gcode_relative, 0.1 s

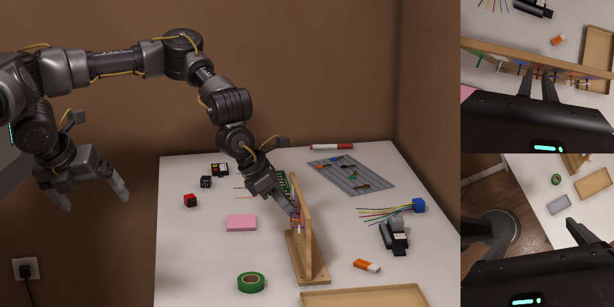R 382 -85 335, 20 47 -86, 97 1 24, 110. L 666 326 137, 54 17 -83, 31 -95 0, 19. Base. Camera 950 -1243 930, -24 89 -38, 97 24 -5

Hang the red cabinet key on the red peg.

T2 G91 G1 X0.3 Y0.9 Z-0.2 A0.0 B0.0 C0.0 S16.4
